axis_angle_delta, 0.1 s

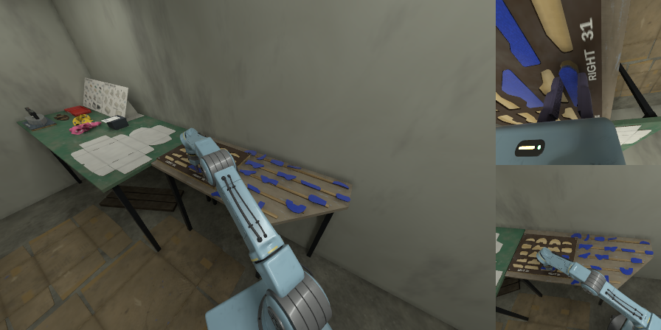R 756 85 44, 0 2 -100, -54 84 1, 23. Head -26 38. Camera 18 147 620, 71 -35 -62, -44 -90 0

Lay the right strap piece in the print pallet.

position: -0.1 0.0 -0.6; rotation: -0.44 -0.90 -0.03 0.4; gripper: 2.0
